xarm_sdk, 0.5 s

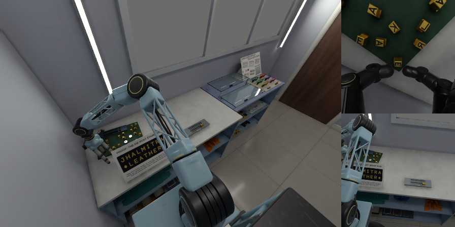R 722 334 853, 0 1 -100, -86 -51 -1, 15, tips 0 -20 158, 30 125 157, 0 18 161, -30 124 157. Base. Camera 11 161 1731, 62 -37 -69, -52 -86 0
arm.set_servo_cartesian([721.9, 334.3, 853.5, -179.7, 0.2, -59.4])
arm.set_gripper_position(86)
arm.move_thumb(0.0, -20.4, 157.9)
arm.move_index(30.3, 124.5, 157.1)
arm.move_middle(0.0, 18.3, 160.7)
arm.move_ring(-30.3, 124.4, 157.0)
base.move(0.0, 0.0, 0.0)

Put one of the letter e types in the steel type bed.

arm.set_servo_cartesian([719.8, 334.3, 830.8, -179.7, 0.2, -58.9])
arm.set_gripper_position(81)
arm.move_thumb(0.0, -19.9, 158.1)
arm.move_index(30.3, 125.2, 157.0)
arm.move_middle(0.0, 16.8, 160.1)
arm.move_ring(-30.3, 123.8, 157.3)
base.move(0.2, 0.0, 0.0)
